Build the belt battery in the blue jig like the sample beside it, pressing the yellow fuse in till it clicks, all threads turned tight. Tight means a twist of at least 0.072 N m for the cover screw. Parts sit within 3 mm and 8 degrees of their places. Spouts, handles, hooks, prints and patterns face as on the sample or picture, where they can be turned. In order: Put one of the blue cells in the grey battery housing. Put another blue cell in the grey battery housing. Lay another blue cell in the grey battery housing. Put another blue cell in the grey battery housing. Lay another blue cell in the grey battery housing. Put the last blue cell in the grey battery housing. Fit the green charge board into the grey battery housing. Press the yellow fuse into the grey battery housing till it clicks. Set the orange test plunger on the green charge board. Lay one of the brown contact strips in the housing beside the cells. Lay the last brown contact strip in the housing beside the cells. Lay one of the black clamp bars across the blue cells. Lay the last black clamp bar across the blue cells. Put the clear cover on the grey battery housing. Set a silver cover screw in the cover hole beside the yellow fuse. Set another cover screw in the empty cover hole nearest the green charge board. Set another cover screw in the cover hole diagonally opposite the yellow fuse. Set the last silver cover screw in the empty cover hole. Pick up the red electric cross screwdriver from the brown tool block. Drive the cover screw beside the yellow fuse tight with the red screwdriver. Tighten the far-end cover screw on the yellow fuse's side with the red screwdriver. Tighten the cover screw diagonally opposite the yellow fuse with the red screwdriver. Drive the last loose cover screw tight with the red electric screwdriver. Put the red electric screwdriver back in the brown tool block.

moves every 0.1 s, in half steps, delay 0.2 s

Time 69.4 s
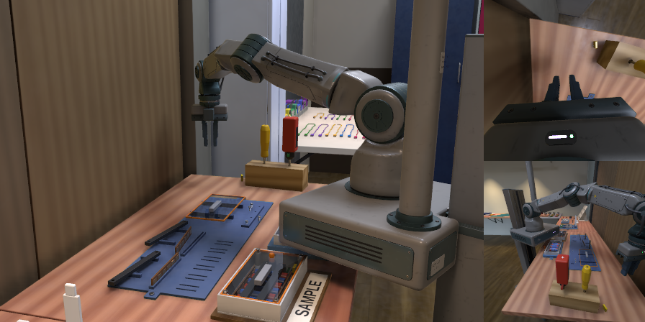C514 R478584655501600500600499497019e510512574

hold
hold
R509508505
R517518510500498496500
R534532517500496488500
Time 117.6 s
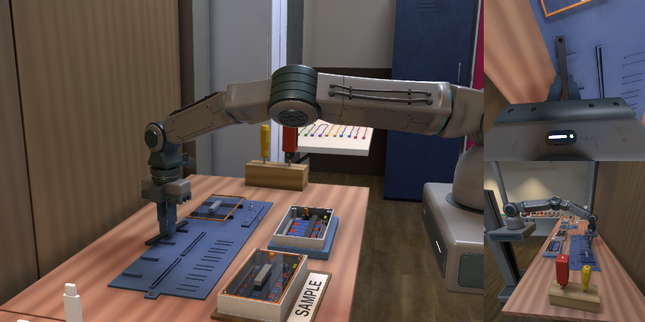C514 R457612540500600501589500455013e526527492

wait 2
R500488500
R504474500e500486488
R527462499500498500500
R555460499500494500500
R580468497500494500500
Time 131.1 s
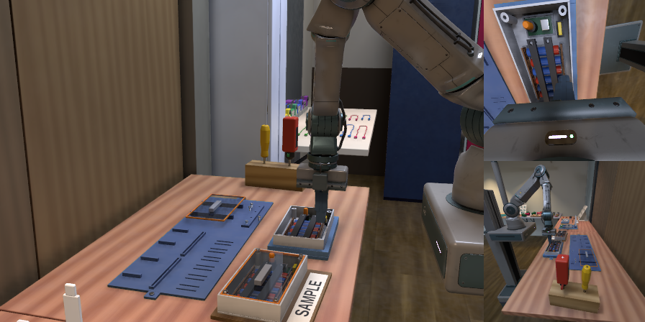C514 R547604535499600500596501472000e550473484

hold
R496490505
R487480510
R466478526
R445484544
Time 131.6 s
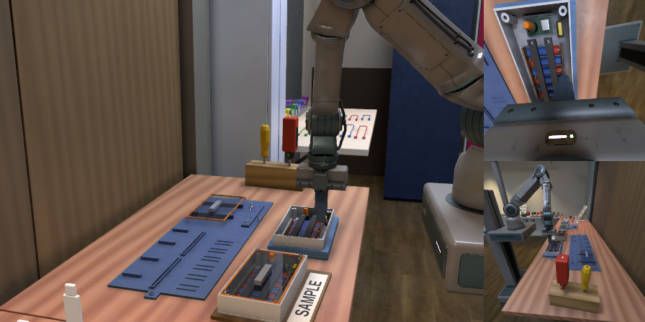C514 R546602535499600500596500472000e551472483

R430492559e465540508
R422496566
R418500566
R418502566500500500510
R418504566
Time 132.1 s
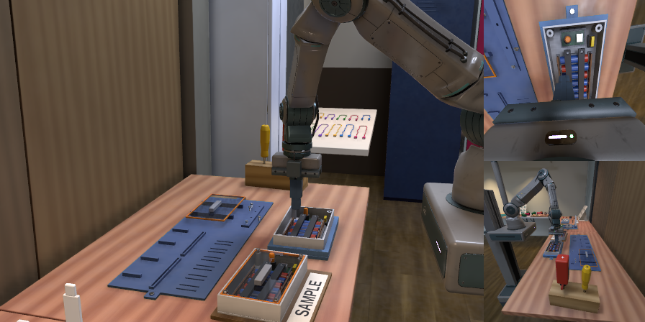C514 R531599547500600500596500472000e544480485

R418504566501500502509
R418504566e473558542
R418502566501500502508e475564546
R418504566
R419506568
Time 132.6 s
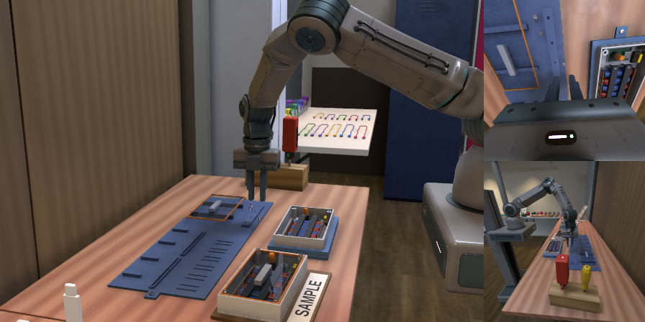C514 R509600565500600500596500472018e536495495

R425508562
R434510555
R452512538
R473512522
R489508509
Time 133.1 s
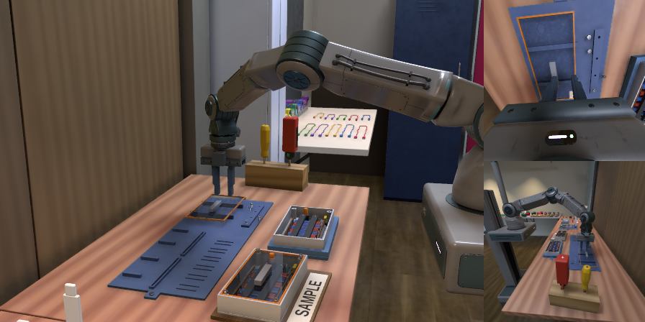C514 R487602583501600500596499473026e533515515

hold
hold
hold
R500506500
R500514500
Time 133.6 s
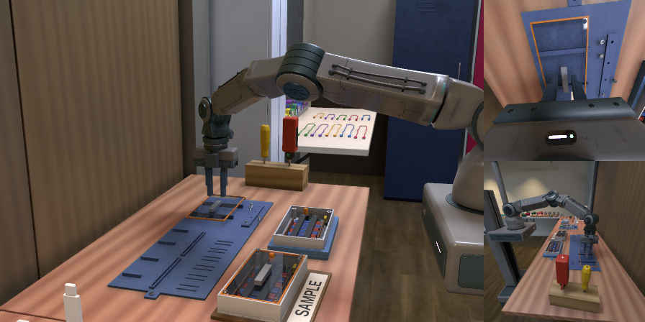C514 R485603585500600500596500473026e533517516

R500524500
R500530500
R501526502
R501518502
hold
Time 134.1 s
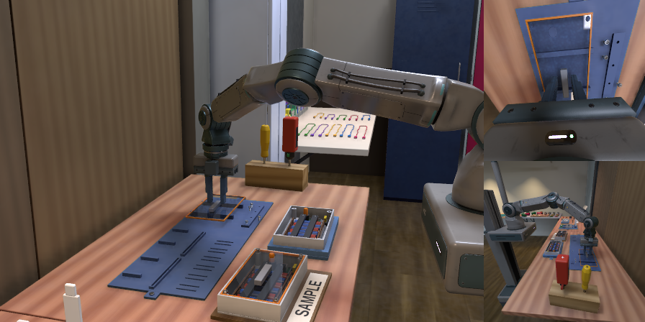C514 R485609585500600500596500473026e532520517

hold
R500500500501500502480
hold
hold
hold
